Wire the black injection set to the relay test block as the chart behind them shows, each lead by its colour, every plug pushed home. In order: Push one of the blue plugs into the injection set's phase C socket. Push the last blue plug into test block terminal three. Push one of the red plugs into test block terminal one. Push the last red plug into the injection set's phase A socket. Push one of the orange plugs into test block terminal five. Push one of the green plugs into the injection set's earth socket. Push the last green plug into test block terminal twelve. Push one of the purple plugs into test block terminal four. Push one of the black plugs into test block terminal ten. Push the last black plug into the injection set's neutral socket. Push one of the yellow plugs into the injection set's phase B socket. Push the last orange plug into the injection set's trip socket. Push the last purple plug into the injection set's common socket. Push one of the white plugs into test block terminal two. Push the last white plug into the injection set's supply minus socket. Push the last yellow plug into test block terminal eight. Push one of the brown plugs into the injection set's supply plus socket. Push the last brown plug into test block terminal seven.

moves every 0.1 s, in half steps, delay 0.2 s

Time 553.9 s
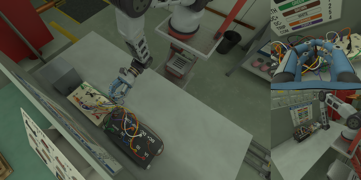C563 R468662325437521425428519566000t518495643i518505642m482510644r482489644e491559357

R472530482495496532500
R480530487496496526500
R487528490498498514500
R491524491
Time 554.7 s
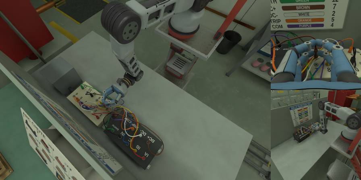C563 R459672319437500422422500563000t518495643i518505642m482510644r482489644e486579357

hold
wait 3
R500504500
R500508502
R502512502
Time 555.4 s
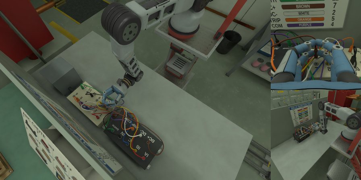C563 R459672319437500422422500563000t518495643i518505642m482510644r482489644e486579357

R502512502
R500512500
R500512500
R500512500
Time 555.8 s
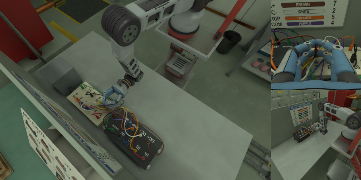C563 R460675320437500422422500563000t518495643i518505642m482510644r482489644e486582357

R500512500
R500512500
R500514500
R500514500
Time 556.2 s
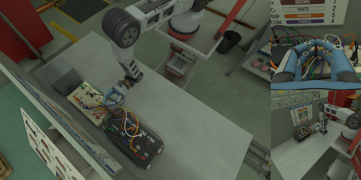C563 R460677320437500422422500563000t518495643i518505642m482510644r482489644e485584357

R502516500
R502514500
R502516502
R502518502
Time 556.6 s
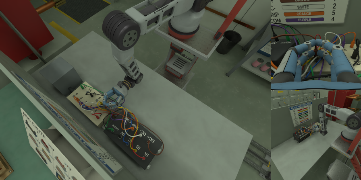C563 R460679320437499422422500563000t518495643i518505642m482510644r482489644e486586356

R502520502
R502518500
hold
hold
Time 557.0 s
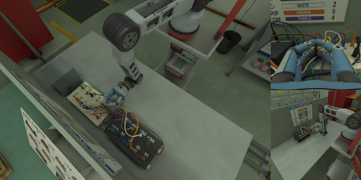C563 R460680320437499422422500563000t518495643i518505642m482510644r482489644e485588356

R500510500i500466474r500542470
R500506500t500512492i500479486m500472483r500529483
R500504500t500481504i500514503m500508501r500493501
R500502500t500457505i500545505m500539503r500462503
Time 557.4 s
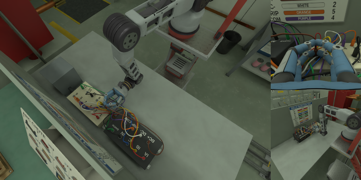C563 R460680320437499422422500563000t518495643i518505642m482510644r482489644e485588356

R502500502t500456505i500551505m500546502r500455502
R505496507500500498500t500469500m500546498r500454498
R510494516505502495500m500541495r500468494
R514492526510506489500i500511499m500540494r500480495
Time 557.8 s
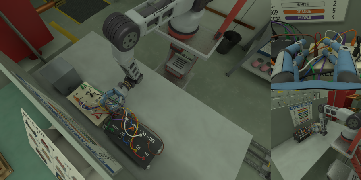C563 R461680320437500422422501563074t518453648i518543648m482533647r482455648e486587356

R519486533516510484500i500505499m500537493
R528482532521510479500i500501500m500504500r500497499
R530480533526510477500i500499500m500486504r500502500
R526480530526510475500i500498500m500482505r500506501
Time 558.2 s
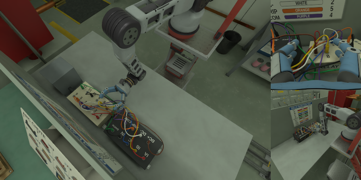C563 R464679326434513426425502567094t518446647i518556646m482573641r482431643e487577355

R523478526528510476500i500499500m500488503r500511503
R521476523528508476500m500494501r500512503
R521474523528504476500
R521474523526502474500
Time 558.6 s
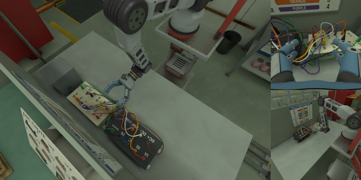C563 R469676331434534434430501571093t518445647i518555646m482557646r482436644e491563354

R519470521526500474500
R519468521526500472500
R521460521526500472500
R523454524524500473500
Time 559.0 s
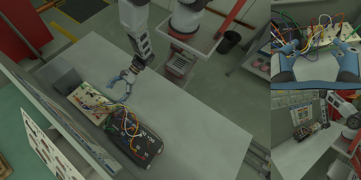C563 R474670337442560445431500572093t518446647i518555646m482555646r482445646e500536361

R527438524517500480500
R529428524510500489500
R521430511
R508444499502498498500
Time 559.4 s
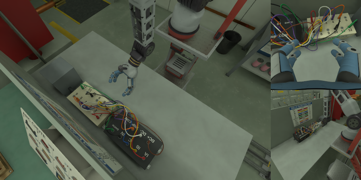C563 R479661342452575454431500573093t518446647i518555646m482555646r482445646e508520369

R506468501
R509486507
R507498507
hold
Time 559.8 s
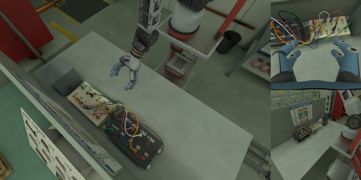C563 R482650344454577455430500572093t518446647i518555646m482555646r482445646e518507377

hold
hold
hold
hold
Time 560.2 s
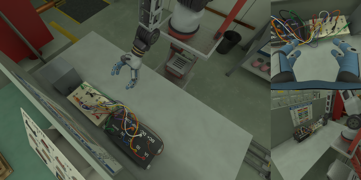C563 R483649344454577455431500572093t518446647i518555646m482555646r482445646e518507378

hold
hold
hold
hold
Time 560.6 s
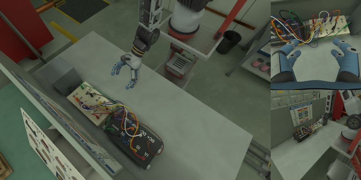C563 R483649344454577455431500572093t518446647i518555646m482555646r482445646e518507378

hold
hold
hold
hold
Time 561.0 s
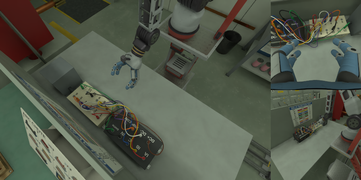C563 R483649344454577455431500572093t518446647i518555646m482555646r482445646e518507378

done
